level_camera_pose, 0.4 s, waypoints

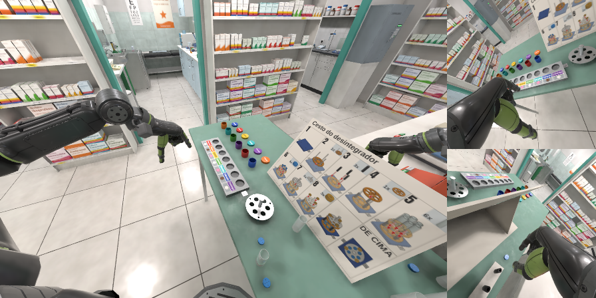R 507 385 354, -2 100 -2, -60 0 80, 15, tips 15 25 124, 15 68 125, 6 43 75, -10 40 66, -22 39 60. L -165 346 385, 0 100 0, -72 0 -69, 65, tips 15 7 124, 15 -101 125, 6 -43 74, -10 -40 66, -21 -39 59. Base. Camera 550, 0 65 76, 100 0 0
R627596338498600498440500580015t500500500i500500500m500500500r500500500l500500500 L459587346500600500428500431065t500500500i500500500m500500500r500500500l500500500 B500500500

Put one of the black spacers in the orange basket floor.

R631616333500600499430501571016t500499500i500501500 L459587346500600500428500431064i500499499l501500500
